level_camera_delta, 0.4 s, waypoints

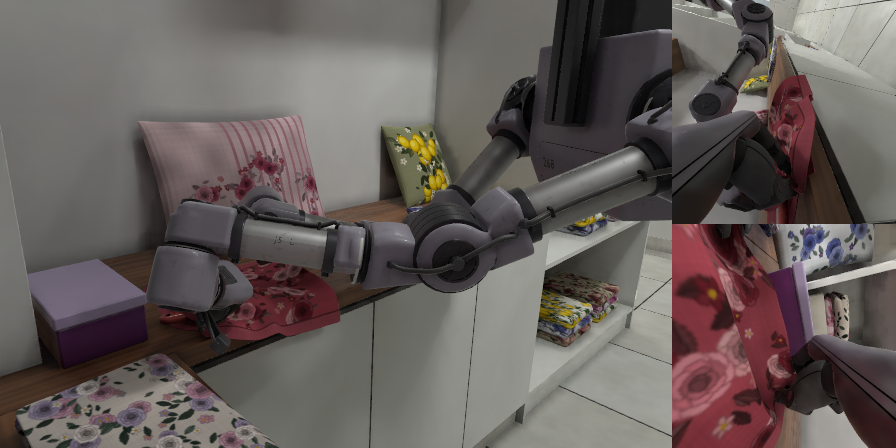R -305 352 850, -57 75 35, -67 -18 -72, 0, tips 14 43 124, 21 56 126, 5 44 65, -12 41 58, -27 38 53. L -191 359 708, -43 74 51, -61 18 -77, 3, tips 14 -24 124, 20 -38 121, 5 -45 63, -12 -43 55, -28 -40 51. Base. Camera 376, 0 27 96, 100 -1 0

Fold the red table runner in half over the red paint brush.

R500492500t502507498i500494498m500500500r500501500l500500500 L500501501500500500497t502492498i500502499m500500500r500500500l500501501 B500500500
